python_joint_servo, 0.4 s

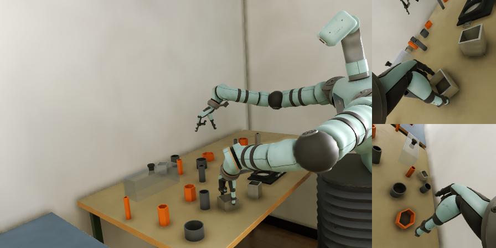R joints 74 51 -36 64 96 -81 16, 698 -267 169, 0 0 -100, 88 47 0, 61, tips 13 -11 103, 13 89 104, 5 37 63. L joints 63 73 -66 107 94 -44 6, 516 213 35, -1 -1 -100, -62 78 0, 43, tips 13 -1 104, 13 -77 105, 5 -37 63. Torso joints 179. Base. Camera 342 1154 507, 30 -93 -20, -95 -29 -8
right.servo_j([1.299, 0.895, -0.634, 1.120, 1.669, -1.406, 0.272])
right.gripper.move(0.061)
right.move_thumb(0.013, -0.011, 0.103)
right.move_index(0.013, 0.089, 0.104)
right.move_middle(0.005, 0.037, 0.063)
left.servo_j([1.099, 1.282, -1.151, 1.869, 1.637, -0.760, 0.109])
left.gripper.move(0.043)
left.move_thumb(0.013, -0.001, 0.104)
left.move_index(0.013, -0.077, 0.105)
left.move_middle(0.005, -0.037, 0.063)
torso.move(0.179)
base.move(0.000, 0.000, 0.000)

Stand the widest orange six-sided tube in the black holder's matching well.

right.servo_j([1.264, 0.879, -0.635, 1.114, 1.642, -1.362, 0.241])
right.gripper.move(0.053)
right.move_thumb(0.013, -0.006, 0.104)
right.move_index(0.013, 0.085, 0.105)
left.servo_j([1.097, 1.282, -1.151, 1.869, 1.635, -0.758, 0.109])
left.gripper.move(0.036)
left.move_thumb(0.013, -0.006, 0.104)
left.move_index(0.013, -0.072, 0.105)
